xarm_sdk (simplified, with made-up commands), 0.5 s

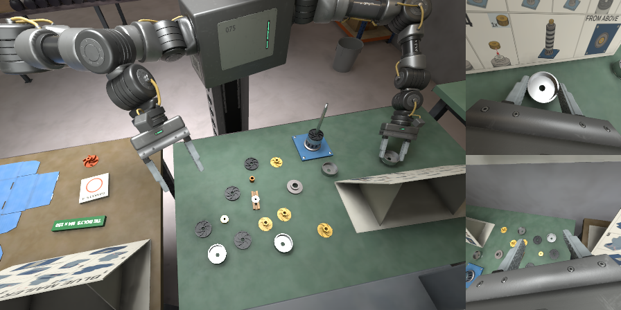R 550 -367 350, 70 13 -71, 18 -98 0, 76. L 606 381 31, 55 -44 -71, -63 -78 0, 57. Base. Camera 845 -352 790, -55 20 -81, 41 91 -5
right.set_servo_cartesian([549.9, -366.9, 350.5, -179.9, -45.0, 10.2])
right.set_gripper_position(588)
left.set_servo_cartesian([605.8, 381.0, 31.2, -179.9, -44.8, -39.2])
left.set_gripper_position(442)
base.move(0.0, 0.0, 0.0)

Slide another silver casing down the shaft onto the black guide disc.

right.set_servo_cartesian([549.3, -367.1, 350.7, -179.9, -45.1, 10.2])
left.set_servo_cartesian([566.4, 334.7, 129.5, -180.2, -44.7, -57.2])
left.set_gripper_position(367)
base.move(-0.2, 0.0, 0.0)
